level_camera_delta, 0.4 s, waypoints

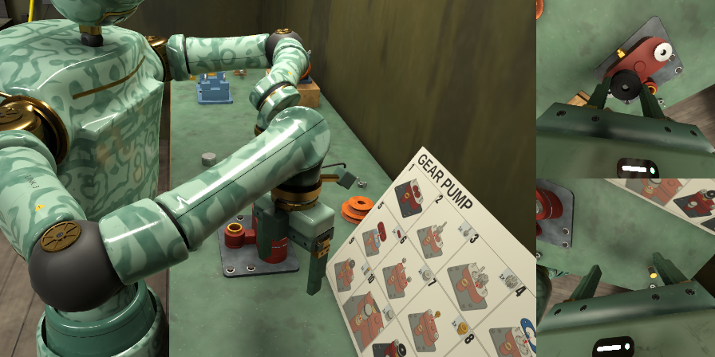R 49 455 526, 0 100 0, 69 0 -72, 90. L 23 499 792, -1 100 1, -67 0 -74, 50. Base. Camera 607, 2 50 87, 100 -4 0

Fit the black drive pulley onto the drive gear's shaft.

R500500500 L501507500500500500490 B500500500
